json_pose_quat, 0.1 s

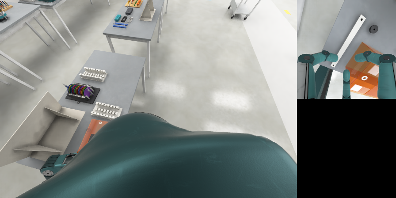R 99 442 907, 5 -2 -100, 89 -46 5, 46, tips 0 -32 136, 27 16 137, -27 16 137. Base. Camera 91 -15 1675, 44 -13 -89, -28 -96 0
{"arm": {"position": [0.099, 0.442, 0.907], "rotation": [0.020, 0.853, 0.521, 0.015], "gripper": 0.046, "thumb": [0.000, -0.032, 0.136], "index": [0.027, 0.016, 0.137], "middle": [-0.027, 0.016, 0.137]}, "base": [0.000, 0.000, 0.000]}

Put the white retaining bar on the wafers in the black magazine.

{"arm": {"position": [0.100, 0.444, 0.897], "rotation": [0.019, 0.857, 0.514, 0.013]}}
